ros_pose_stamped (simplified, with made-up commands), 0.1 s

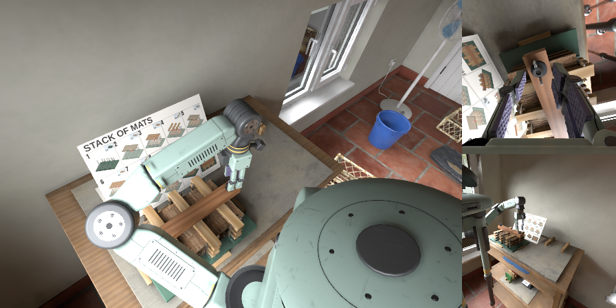R 378 -317 209, 0 -1 -100, -67 74 0, 40. Base. Camera 294 171 891, 13 -64 -76, -94 -31 11
pose: {position: {x: 0.3785, y: -0.3175, z: 0.2089}, orientation: {x: 0.359, y: -0.933, z: 0.002, w: 0.002}}
gripper: {position: 0.0403}
base: {forward: 0.0000, left: 0.0000, turn_left: 0.000}

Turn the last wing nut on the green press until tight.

pose: {position: {x: 0.3712, y: -0.3010, z: 0.2281}, orientation: {x: 0.363, y: -0.932, z: 0.003, w: -0.001}}
gripper: {position: 0.0604}
base: {forward: -0.0001, left: -0.0001, turn_left: 0.000}
